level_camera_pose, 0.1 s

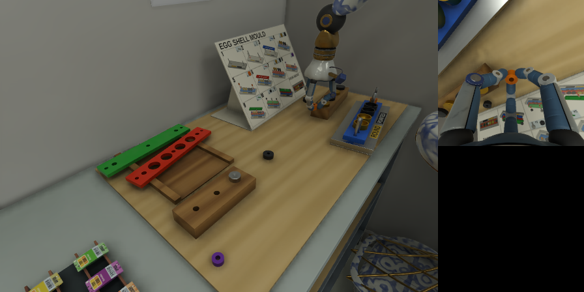R 296 347 746, -1 100 1, -97 -1 24, 17, tips 0 -15 146, 14 9 146, -15 8 146. Base. Camera 425, -3 55 83, 100 5 0
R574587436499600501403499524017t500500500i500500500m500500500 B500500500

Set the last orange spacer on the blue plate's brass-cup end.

R579582426500600500402500521002t500507497i491494495m510495495
